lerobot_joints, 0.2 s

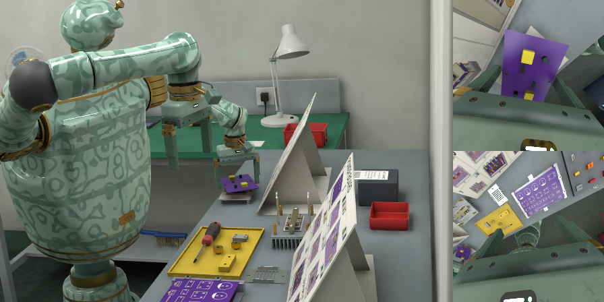R joints 129 29 -103 95 -98 110 -152, 464 -121 345, 0 0 -100, 0 -100 0, 110. L joints 102 123 -124 131 92 -84 -9, 180 485 47, -1 0 -100, -71 -70 1, 110. Torso joints 334. Base. Camera 1280 -1210 754, -53 80 -29, 84 53 -8
{"right_j1.pos": 128.5, "right_j2.pos": 28.8, "right_j3.pos": -103.1, "right_j4.pos": 95.4, "right_j5.pos": -98.2, "right_j6.pos": 110.2, "right_j7.pos": -152.1, "right_grip.pos": 100, "left_j1.pos": 102.4, "left_j2.pos": 123.2, "left_j3.pos": -124.1, "left_j4.pos": 130.9, "left_j5.pos": 91.8, "left_j6.pos": -84.1, "left_j7.pos": -8.8, "left_grip.pos": 100, "t1.pos": 334.4, "forward.pos": 0.0, "left.pos": 0.0, "turn_left.pos": 0.0}

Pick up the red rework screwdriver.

{"right_j1.pos": 128.5, "right_j2.pos": 28.7, "right_j3.pos": -103.1, "right_j4.pos": 95.4, "right_j5.pos": -98.2, "right_j6.pos": 110.2, "right_j7.pos": -152.1, "right_grip.pos": 100, "left_j1.pos": 102.4, "left_j2.pos": 123.1, "left_j3.pos": -124.1, "left_j4.pos": 130.8, "left_j5.pos": 91.8, "left_j6.pos": -84.1, "left_j7.pos": -8.8, "left_grip.pos": 100, "t1.pos": 334.4, "forward.pos": 0.1, "left.pos": -0.1, "turn_left.pos": 0.0}
